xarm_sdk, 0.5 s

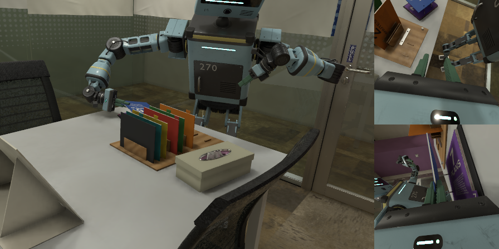R 355 -411 80, 4 99 -12, 10 -12 -99, 3. L 349 155 262, -23 -67 -71, -94 33 -1, 39. Base. Camera 1844 225 576, -92 -20 -34, -23 97 7
right.set_servo_cartesian([354.5, -411.5, 79.7, -96.8, -5.7, -1.5])
right.set_gripper_position(26)
left.set_servo_cartesian([349.2, 155.0, 262.0, -179.5, -44.8, -109.5])
left.set_gripper_position(300)
base.move(0.0, 0.0, 0.0)

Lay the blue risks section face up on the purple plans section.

right.set_servo_cartesian([354.2, -410.3, 60.9, -99.8, -8.7, -1.0])
right.set_gripper_position(3)
left.set_servo_cartesian([349.0, 155.0, 262.1, -179.5, -44.8, -109.5])
base.move(0.0, -0.2, 0.0)
